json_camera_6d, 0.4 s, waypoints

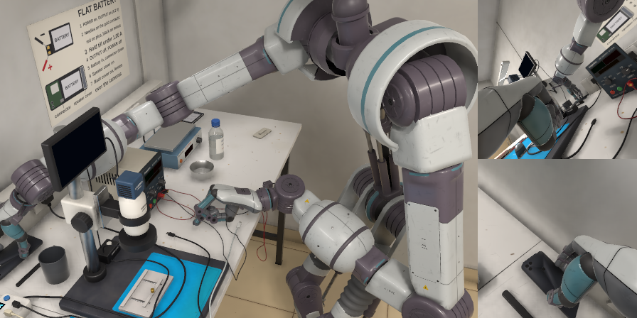R -609 243 1188, -2 85 53, -99 -9 11, 59, tips 21 19 153, 30 99 155, 6 97 155. L -105 169 1205, -71 68 17, 66 57 49, 0, tips 30 -54 100, 26 -60 154, 8 -55 93. Base. Camera 872, 0 -85 -53
{"right": {"position": [-0.609, 0.243, 1.188], "rotation": [-0.138, 0.522, -0.842, -0.990, -0.088, 0.108], "gripper": 0.059, "thumb": [0.021, 0.019, 0.153], "index": [0.030, 0.099, 0.155], "middle": [0.006, 0.097, 0.155]}, "left": {"position": [-0.105, 0.169, 1.205], "rotation": [-0.236, -0.457, 0.858, 0.658, 0.574, 0.487], "gripper": 0.000, "thumb": [0.030, -0.054, 0.100], "index": [0.026, -0.060, 0.154], "middle": [0.008, -0.055, 0.093]}, "base": [0.000, 0.000, 0.000]}

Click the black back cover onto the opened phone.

{"right": {"position": [-0.578, 0.175, 1.162], "rotation": [-0.098, 0.524, -0.846, -0.995, -0.057, 0.079], "gripper": 0.044, "thumb": [0.022, 0.025, 0.153], "index": [0.030, 0.097, 0.155], "middle": [0.006, 0.092, 0.154]}, "left": {"position": [-0.105, 0.169, 1.205], "rotation": [-0.235, -0.458, 0.857, 0.659, 0.573, 0.487], "gripper": 0.000, "thumb": [0.030, -0.055, 0.100], "index": [0.026, -0.059, 0.154], "middle": [0.008, -0.055, 0.093]}, "base": [0.000, 0.000, 0.000]}
